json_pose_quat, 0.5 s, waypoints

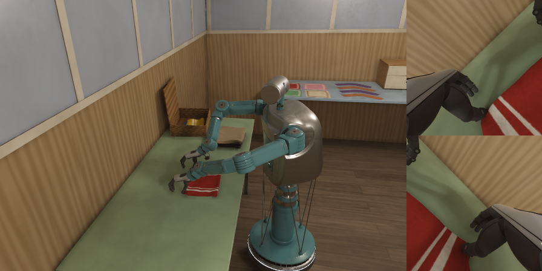R 628 -111 24, 23 -5 -97, 95 -20 24, 40, tips 15 19 124, 21 74 126, 4 75 125. L 693 130 22, 23 -6 -97, -94 26 -23, 40, tips 15 -19 124, 21 -74 125, 4 -75 125. Base. Camera 623 1562 1040, -5 -90 -43, -100 8 -3
{"right": {"position": [0.628, -0.111, 0.024], "rotation": [0.095, 0.772, 0.625, 0.075], "gripper": 0.040, "thumb": [0.015, 0.019, 0.124], "index": [0.021, 0.074, 0.126], "middle": [0.004, 0.075, 0.125]}, "left": {"position": [0.693, 0.130, 0.022], "rotation": [0.072, -0.599, 0.792, -0.094], "gripper": 0.040, "thumb": [0.015, -0.019, 0.124], "index": [0.021, -0.074, 0.125], "middle": [0.004, -0.075, 0.125]}, "base": [0.000, 0.000, 0.000]}

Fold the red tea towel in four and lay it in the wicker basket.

{"right": {"position": [0.628, -0.111, 0.020], "gripper": 0.041, "thumb": [0.015, 0.018, 0.125], "index": [0.021, 0.075, 0.126]}, "left": {"position": [0.693, 0.130, 0.019], "rotation": [0.073, -0.599, 0.792, -0.095], "gripper": 0.041, "thumb": [0.015, -0.018, 0.124]}}
